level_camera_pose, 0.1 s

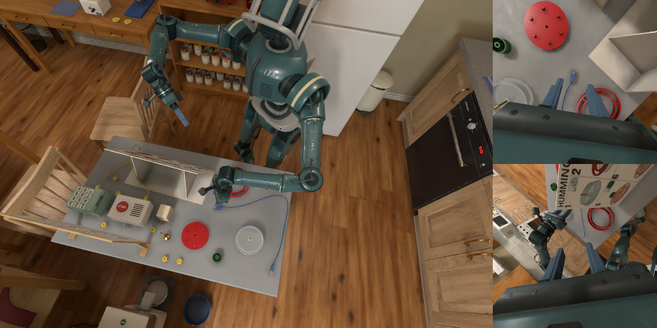R -214 771 607, 50 70 -51, -25 68 69, 40. L -93 1007 378, -24 97 -5, -23 -1 97, 44. Base. Camera 1151, 3 88 48, 100 -4 0
R446693402550570449475568569040 L477752345476597495477499597044 B500500500

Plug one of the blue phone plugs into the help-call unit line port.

L475762344476597495477500597044
